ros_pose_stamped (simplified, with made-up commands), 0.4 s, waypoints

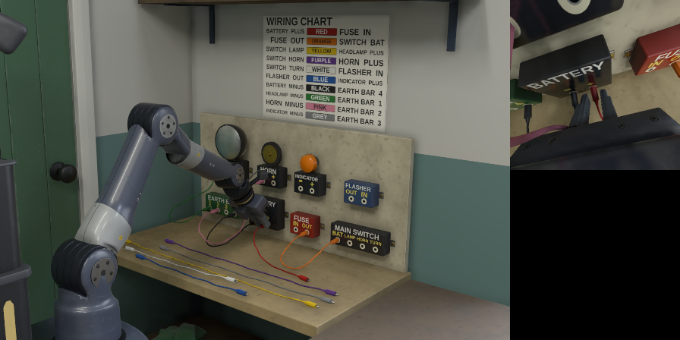R 715 40 845, 64 0 -76, -1 -100 0, 22. Base. Camera -749 -1180 1432, 74 63 -22, 65 -76 0
pose: {position: {x: 0.7150, y: 0.0397, z: 0.8447}, orientation: {x: 0.939, y: -0.005, z: 0.343, w: 0.000}}
gripper: {position: 0.0219}
base: {forward: 0.0000, left: 0.0000, turn_left: 0.000}

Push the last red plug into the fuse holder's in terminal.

pose: {position: {x: 0.5551, y: 0.0394, z: 0.8618}, orientation: {x: 0.923, y: -0.200, z: 0.323, w: 0.057}}
